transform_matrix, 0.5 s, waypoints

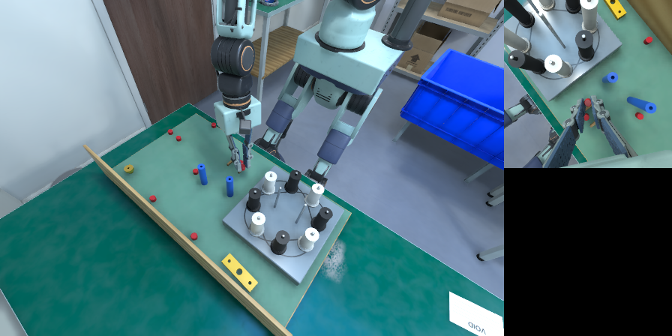R 451 -16 81, 8 18 -98, 93 -38 1, 16. Base. Camera 760 233 589, -49 -34 -80, -63 77 6
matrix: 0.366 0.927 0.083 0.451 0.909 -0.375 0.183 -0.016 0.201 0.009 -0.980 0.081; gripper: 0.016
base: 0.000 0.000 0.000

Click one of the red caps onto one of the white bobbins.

matrix: 0.455 0.885 0.095 0.461 0.868 -0.465 0.174 0.026 0.199 0.004 -0.980 0.177; gripper: 0.000
